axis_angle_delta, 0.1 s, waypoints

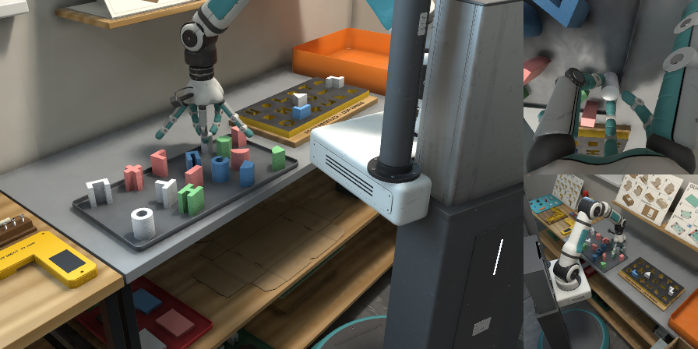R 512 302 835, 0 0 -100, 89 -45 0, 38, tips 0 -27 147, 113 -37 129, 16 21 146, -15 22 146, -111 -36 131. Base. Camera -677 764 1410, 78 -41 -48, -47 -88 -2

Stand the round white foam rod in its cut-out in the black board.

position: 0.0 0.0 -0.2; rotation: 0.15 -0.23 0.96 0.5; gripper: 3.8; thumb: 0.0 -0.1 -0.1; index: 0.0 0.1 0.0; middle: 0.0 0.0 0.0; ring: 0.0 -0.1 0.0; little: -0.3 -0.1 -0.3
base: 0.0 0.0 0.0
